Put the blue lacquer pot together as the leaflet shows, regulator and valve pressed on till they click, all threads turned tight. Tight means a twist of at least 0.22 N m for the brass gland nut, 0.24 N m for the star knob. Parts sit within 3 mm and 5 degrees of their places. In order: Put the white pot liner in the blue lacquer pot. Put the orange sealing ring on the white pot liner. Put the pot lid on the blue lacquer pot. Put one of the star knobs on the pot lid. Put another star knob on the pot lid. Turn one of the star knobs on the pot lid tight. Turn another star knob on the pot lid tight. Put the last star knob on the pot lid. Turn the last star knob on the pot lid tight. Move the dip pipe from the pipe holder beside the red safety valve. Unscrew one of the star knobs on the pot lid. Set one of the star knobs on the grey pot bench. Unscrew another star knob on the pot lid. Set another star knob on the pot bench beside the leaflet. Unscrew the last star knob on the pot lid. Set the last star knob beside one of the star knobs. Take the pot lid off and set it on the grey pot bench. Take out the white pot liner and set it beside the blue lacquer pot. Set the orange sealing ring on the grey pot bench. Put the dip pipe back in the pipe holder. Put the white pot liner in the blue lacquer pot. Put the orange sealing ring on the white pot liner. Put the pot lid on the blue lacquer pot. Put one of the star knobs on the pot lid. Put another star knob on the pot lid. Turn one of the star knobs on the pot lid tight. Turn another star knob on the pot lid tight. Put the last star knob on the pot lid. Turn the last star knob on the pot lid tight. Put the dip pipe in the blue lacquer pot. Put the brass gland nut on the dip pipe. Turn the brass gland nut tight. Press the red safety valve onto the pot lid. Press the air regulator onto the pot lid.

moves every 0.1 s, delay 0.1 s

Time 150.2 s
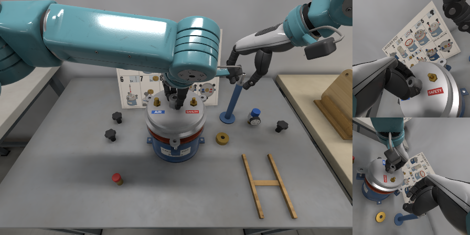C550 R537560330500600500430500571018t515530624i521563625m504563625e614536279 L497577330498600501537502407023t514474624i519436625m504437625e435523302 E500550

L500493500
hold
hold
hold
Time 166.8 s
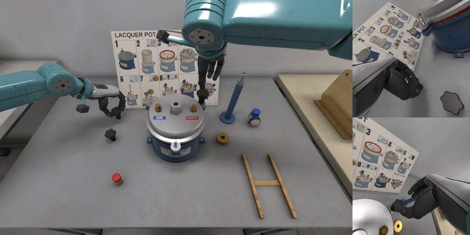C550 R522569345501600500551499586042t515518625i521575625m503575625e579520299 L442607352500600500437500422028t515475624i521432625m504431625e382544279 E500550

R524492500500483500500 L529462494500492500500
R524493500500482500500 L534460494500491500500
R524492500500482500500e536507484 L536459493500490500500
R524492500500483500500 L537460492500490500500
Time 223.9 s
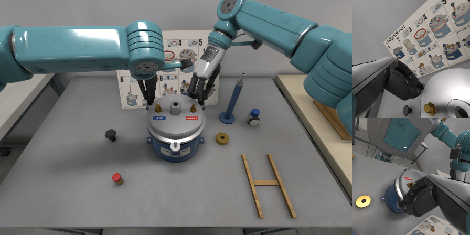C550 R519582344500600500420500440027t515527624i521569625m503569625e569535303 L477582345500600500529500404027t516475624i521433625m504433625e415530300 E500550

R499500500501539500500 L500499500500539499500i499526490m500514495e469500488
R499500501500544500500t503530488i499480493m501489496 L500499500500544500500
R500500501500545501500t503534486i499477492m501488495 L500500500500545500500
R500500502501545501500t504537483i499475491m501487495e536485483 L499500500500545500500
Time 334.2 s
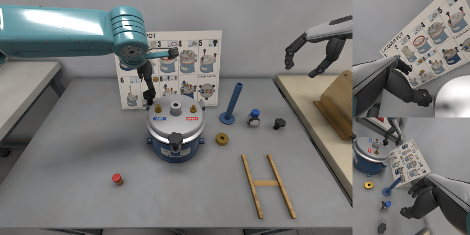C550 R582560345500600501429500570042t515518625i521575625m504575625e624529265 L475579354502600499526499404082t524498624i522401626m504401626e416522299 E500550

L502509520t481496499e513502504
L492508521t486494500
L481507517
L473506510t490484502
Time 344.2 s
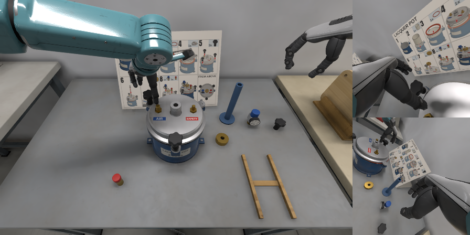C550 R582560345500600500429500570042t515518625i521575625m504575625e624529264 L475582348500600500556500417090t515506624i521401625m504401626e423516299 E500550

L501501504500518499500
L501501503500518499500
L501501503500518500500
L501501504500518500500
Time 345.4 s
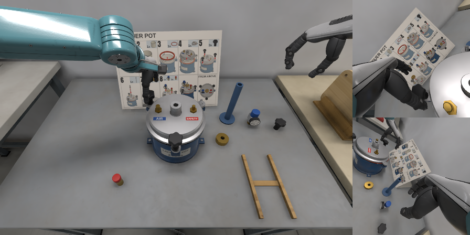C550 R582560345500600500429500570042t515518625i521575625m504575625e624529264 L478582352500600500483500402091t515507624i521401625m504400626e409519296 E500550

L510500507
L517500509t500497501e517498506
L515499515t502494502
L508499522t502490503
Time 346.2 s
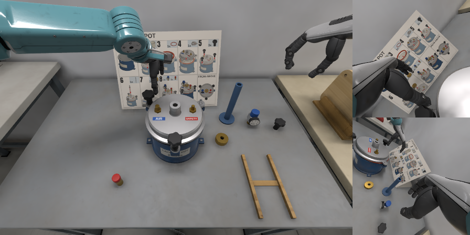C550 R582560345500600500429500570042t515518625i521575625m504575625e624529264 L479582362500600500483500401083t521498626i521401625m504400626e413521298 E500550

L483501486t490502499
L492500479t491508498e485493492
L504501478t495512497
L515501482t501514497
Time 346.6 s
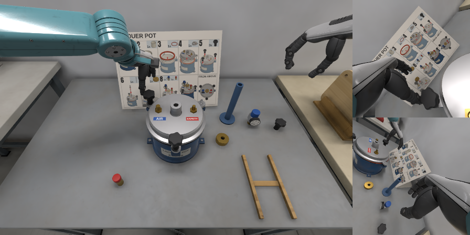C550 R582560345500600500429500570042t515518625i521575625m504575625e624529264 L475582356500600501482501402081t506496625i521401625m504400626e408519295 E500550

L522500492t506513498
L524499502t510509499
L519499513t514501501
L510499522t514494503
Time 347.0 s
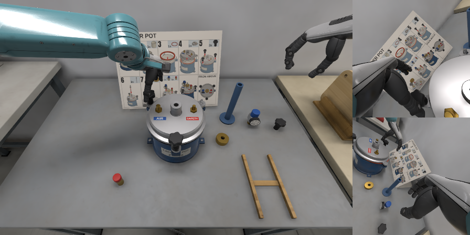C550 R582560345500600501429500570042t515518625i521575625m504575625e624529265 L482582355500600500482500402096t513516621i521401625m504400626e414520298 E500550

L496500524t507491503
L485500518t501490503
L478500507t496490503
L476501497t490492502e482497493
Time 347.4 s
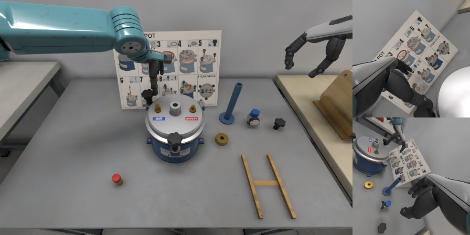C550 R582560345500600500429500570042t515518625i521575625m504575625e624529264 L478582362500600500483500401085t525501626i521401625m504400626e413521298 E500550

L482502486t491499500
L492501479t490505499
L505501478t494510498
L515500483t498510498
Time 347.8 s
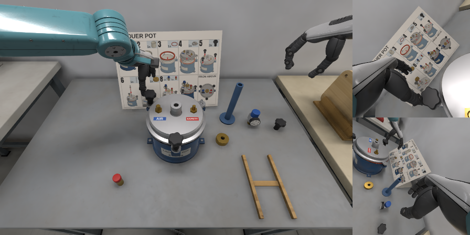C550 R582560345500600500429500570042t515518625i521575625m504575625e624529265 L475582356500600500482500402086t511502625i521401625m504400626e408519295 E500550

L521500493t502506499
L522499504t504503500
L516499514t504499501
L507500520t502496501
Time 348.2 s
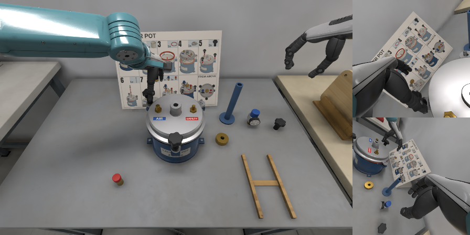C550 R582560345500600500429500570042t515518625i521575625m504575625e624529265 L483582356500600500482500402096t515511623i521401625m504400626e414520298 E500550

L494500520t500495501e505501502
L485500515t498496501
L479501506
L478502495t494501499
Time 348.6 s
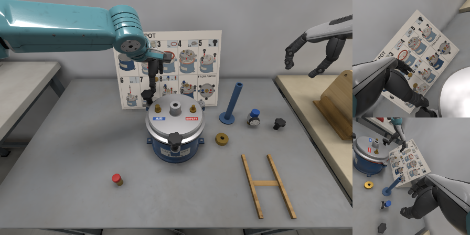C550 R582560345500600500429500570042t515518625i521575625m504575625e624529264 L478582362500600500483500401086t517502626i521401625m504400626e413520298 E500550

L484501485t496504499
L493500479t498506498
L505500480t500505499
L513500484t502503499
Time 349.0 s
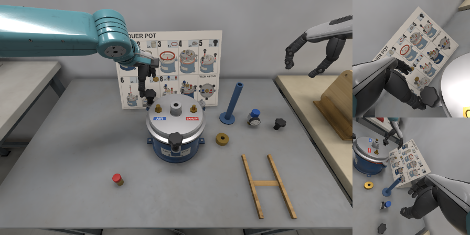C550 R582560345500600500429500570042t515518625i521575625m504575625e624529264 L475582355500600500482500402091t512506624i521401625m504400626e408520295 E500550

L511500491t503501500
hold
L500500499t502499501
Lt502498501
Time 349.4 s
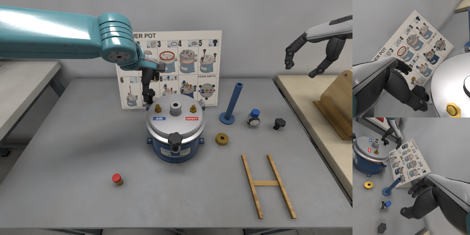C550 R582560345500600500429500570042t515518625i521575625m504575625e624529264 L478582353500600500482500402093t514508624i521401625m504400626e409519296 E500550

hold
L502500501t501498500
L509500504t500498500e510496503
L516500507
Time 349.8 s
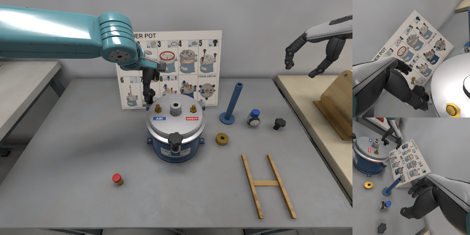C550 R582560345500600500429500570042t515518625i521575625m504575625e624529265 L480582354500600500482500402093t516508624i521401625m504400626e410519296 E500550

L514499514t500496501
L507500520
L495500520t498496501
L485500515
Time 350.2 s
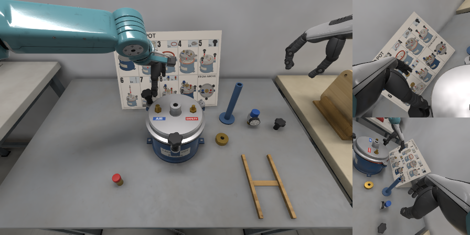C550 R582560345500600500429500570042t515518625i521575625m504575625e624529264 L483582360500600500483500402088t518504625i521401625m504400626e416520299 E500550

L479500506t496500500
L479501495t496502499
L485501485t497504499
L493501479t499506499e486495493
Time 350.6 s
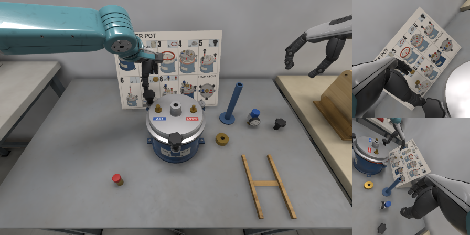C550 R582560345500600500429500570042t515518625i521575625m504575625e624529264 L475582358500600500482500402087t512502625i521401625m504400626e409520296 E500550

L505500480t501506499e497493497
L514499485t503504499
L520500494t504502500
L520500505t504500500
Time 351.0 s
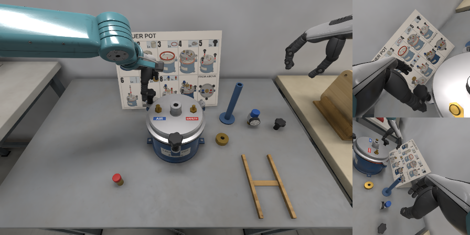C550 R582560345500600500429500570042t515518625i521575625m504575625e624529265 L480582354500600500482500402094t515509624i521401625m504400626e410519296 E500550

L515500514t502498501
L506500520t501497501
L495500520t500497501
L485500516t498497500
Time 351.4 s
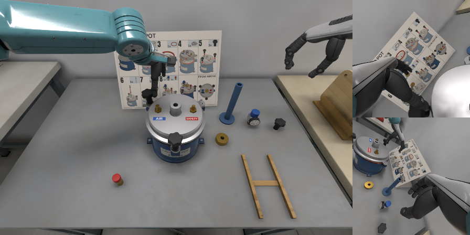C550 R582560345500600500429500570042t515518625i521575625m504575625e624529264 L483582360500600500483500402092t520507624i521401625m504400626e416520299 E500550

L479501506t495497500
L478502495t493500499e482497493
L484501485t495504499
L493501479t498506499
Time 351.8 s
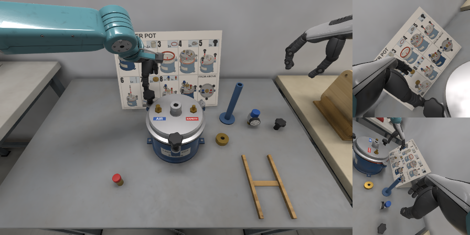C550 R582560345500600500429500570042t515518625i521575625m504575625e624529264 L474582358500600500483500402087t512503625i521401625m504400626e409520296 E500550

L505500480t501505499
L512500484t503504500
L511500491
Lt504500500
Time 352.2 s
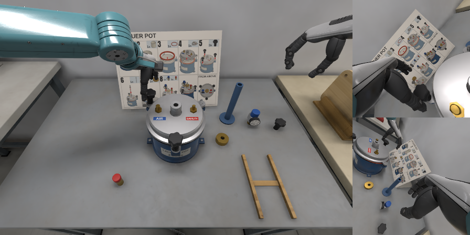C550 R582560345500600500429500570042t515518625i521575625m504575625e624529264 L478582353500600500482500402093t514509624i521401625m504400626e408519296 E500550

Lt503498500
Lt502498500
L500500499t500499500i500503500m501502499
L499500496i500508500m501507500
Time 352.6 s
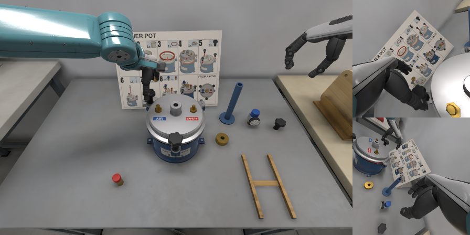C550 R582560345500600500429500570042t515518625i521575625m504575625e624529264 L478582352500600500482500402090t516507624i521403625m504402625e409519296 E500550

L499499492i500512500m500511500
L498499490i500511500m500512500
L499499490i500512500m500512500
L499499491i500511500m500512500
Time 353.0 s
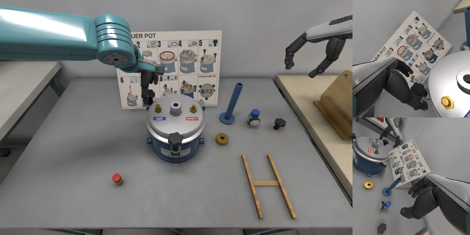C550 R582560345500600500429500570042t515518625i521575625m504575625e624529264 L477582349500600500483500402077t516507624i521416626m504414625e407518295 E500550

L499499491t500494501i500501500m500499500
L498499491t500485502i500502500m500500499
L498499492t500494500i500503500m500504500
L499499495t500493500m500505500
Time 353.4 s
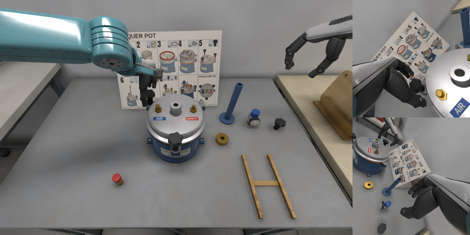C550 R582560345500600500429500570042t515518625i521575625m504575625e624529264 L477581345500600500482500402062t515497625i521421626m504418625e405518294 E500550

L500500498t500493499m500505500
Lt500490500
Lt500489500
Lt500498500i500502500m500502500
